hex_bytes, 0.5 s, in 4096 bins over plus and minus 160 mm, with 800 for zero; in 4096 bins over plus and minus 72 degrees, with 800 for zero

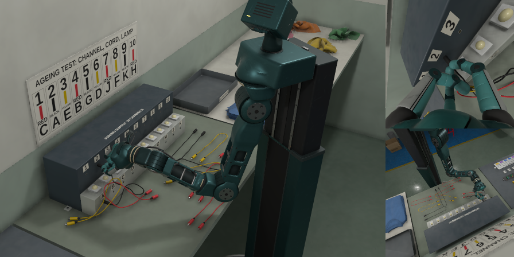R -290 1073 1431, -67 65 36, 58 76 -30, 14, tips 0 29 105, 7 4 149, -7 4 148. Base. Camera 2009, 1 53 84, 100 -3 0

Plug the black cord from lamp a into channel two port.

7FF84E7AE7FD7F9809E4380080A7F58008008008008008008028007FF
